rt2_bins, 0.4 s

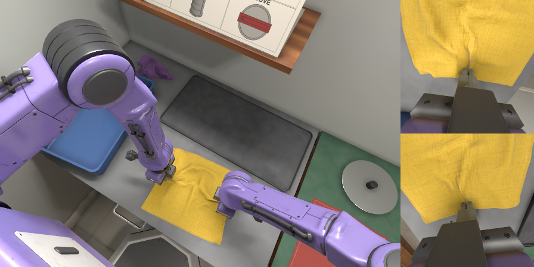R 396 -100 13, 0 0 -100, 99 14 0, 2. L 362 125 13, 0 0 -100, -99 -15 0, 3. Base. Camera 219 -79 798, 40 22 -89, 55 -84 4

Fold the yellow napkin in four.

0 128 130 128 127 129 128 255 128 131 128 126 128 128 255 128 128 128
